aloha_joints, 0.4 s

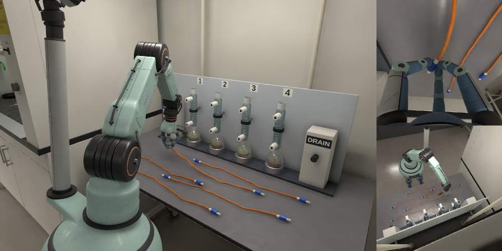R joints -26 37 92 8 40 -138, 468 281 76, -1 16 -99, -93 37 7, 6, tips 0 -24 144, 4 1 146, -5 1 147. Torso joints 264. Base. Camera -368 -545 629, 72 59 -35, 63 -77 -1
[-0.455, 0.642, 1.607, 0.131, 0.705, -2.407, 0.04, 0.000, -0.024, 0.144, 0.004, 0.001, 0.146, -0.005, 0.001, 0.147, 0.264, 0.000, 0.000, 0.000]

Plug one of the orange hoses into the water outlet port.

[-0.507, 0.689, 1.403, 0.233, 0.828, -1.880, 0.32, 0.000, 0.009, 0.124, -0.037, -0.020, 0.098, 0.036, -0.021, 0.098, 0.264, 0.000, 0.000, 0.000]
